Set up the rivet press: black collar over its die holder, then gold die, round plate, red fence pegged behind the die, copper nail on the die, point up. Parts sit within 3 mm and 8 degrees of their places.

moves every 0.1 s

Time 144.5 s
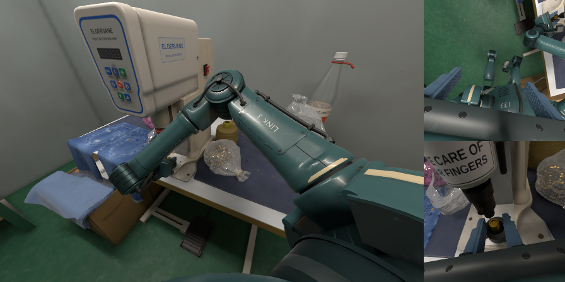C535 R459591356519548586597501478028e506522330 L426488270501600500585499552110e412470206 E468535

hold
hold
hold
hold
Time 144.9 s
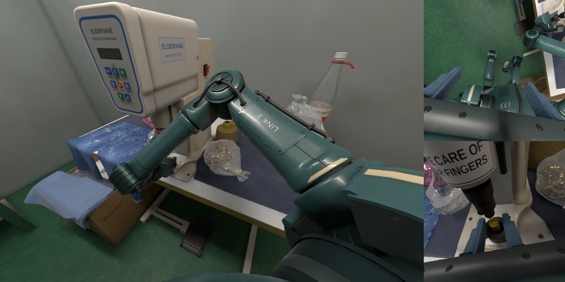C535 R459591356519548586597501478028e506522330 L426488270501600500585499552110e412470206 E468535

hold
hold
hold
hold
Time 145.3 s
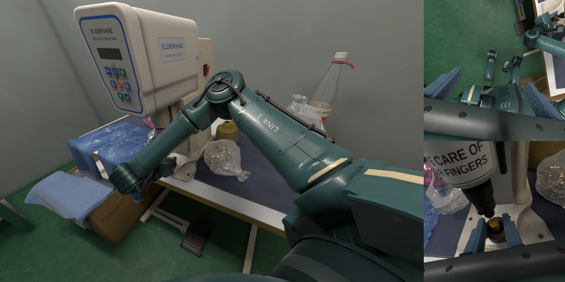C535 R459591356519548586597501478028e506522330 L426488270501600500585499552110e412470206 E468535

hold
hold
hold
hold
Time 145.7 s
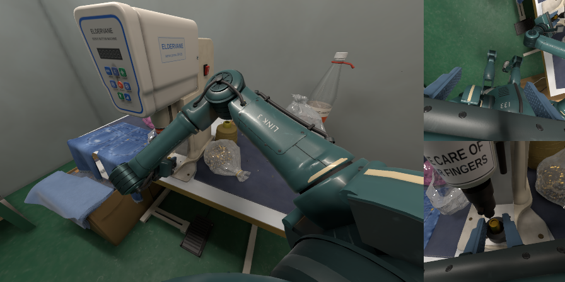C535 R459591356519548586597501478028e506522330 L426488270501600500585499552110e412470206 E468535

hold
hold
hold
hold
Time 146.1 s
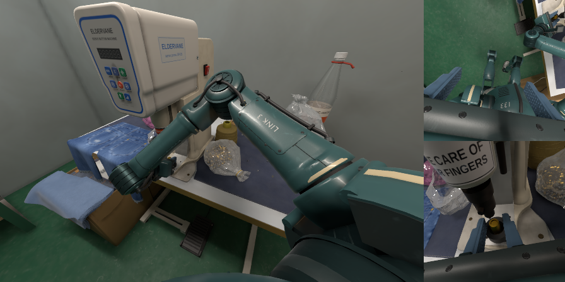C535 R459591356519548586597501478028e506522330 L426488270501600500585499552110e412470206 E468535

hold
hold
hold
hold
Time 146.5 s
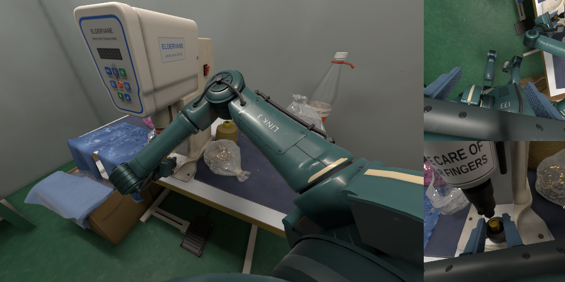C535 R459591356519548586597501478028e506522330 L426488270501600500585499552110e412470206 E468535

hold
hold
hold
hold
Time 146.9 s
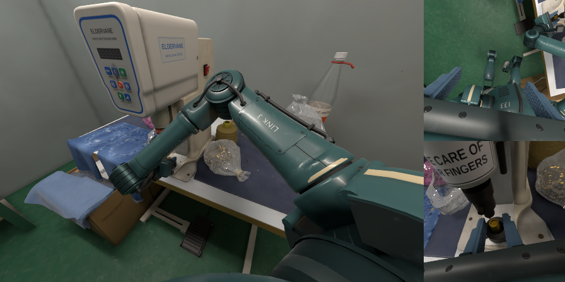C535 R459591356519548586597501478028e506522330 L426488270501600500585499552110e412470206 E468535

hold
hold
hold
hold
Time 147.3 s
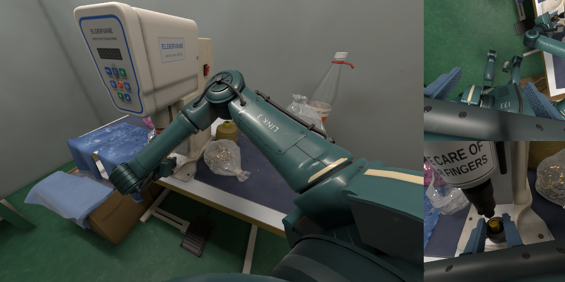C535 R459591356519548586597501478028e506522330 L426488270501600500585499552110e412470206 E468535

hold
hold
hold
hold
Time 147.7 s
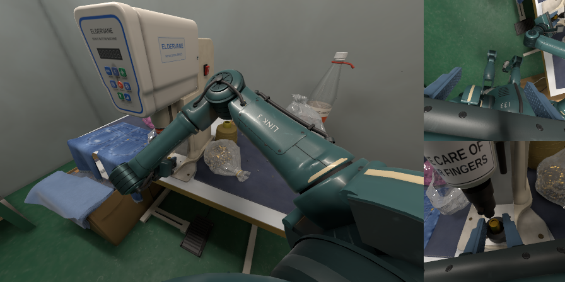C535 R459591356519548586597501478028e506522330 L426488270501600500585499552110e412470206 E468535

hold
hold
hold
hold
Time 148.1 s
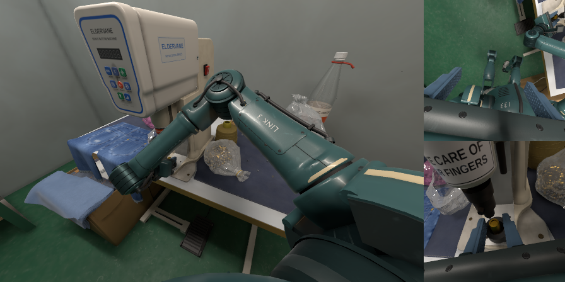C535 R459591356519548586597501478028e506522330 L426488270501600500585499552110e412470206 E468535

hold
hold
hold
hold
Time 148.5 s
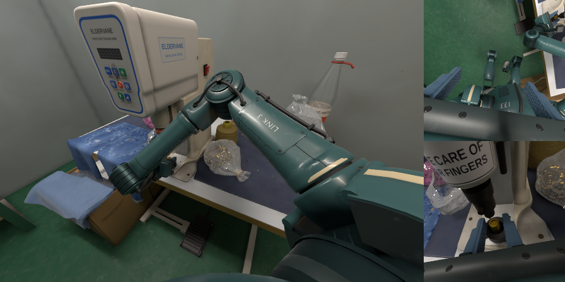C535 R459591356519548586597501478028e506522330 L426488270501600500585499552110e412470206 E468535

hold
hold
hold
hold
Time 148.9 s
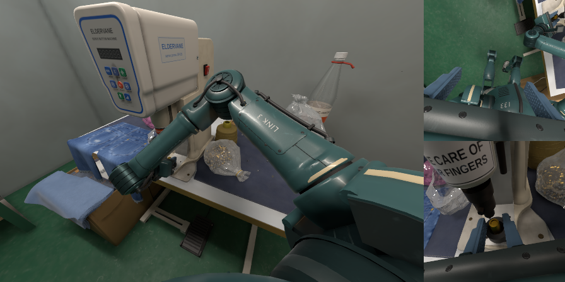C535 R459591356519548586597501478028e506522330 L426488270501600500585499552110e412470206 E468535

hold
hold
hold
hold
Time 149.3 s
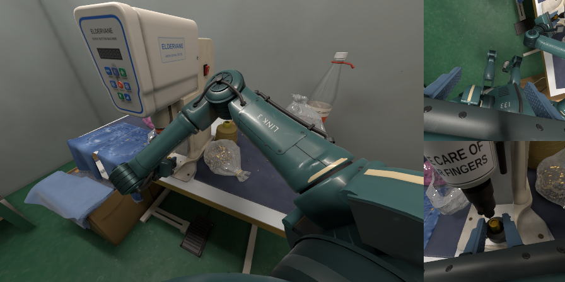C535 R459591356519548586597501478028e506522330 L426488270501600500585499552110e412470206 E468535

hold
hold
hold
hold
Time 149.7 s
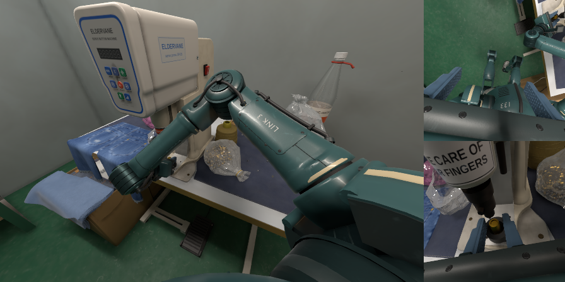C535 R459591356519548586597501478028e506522330 L426488270501600500585499552110e412470206 E468535

hold
hold
hold
hold
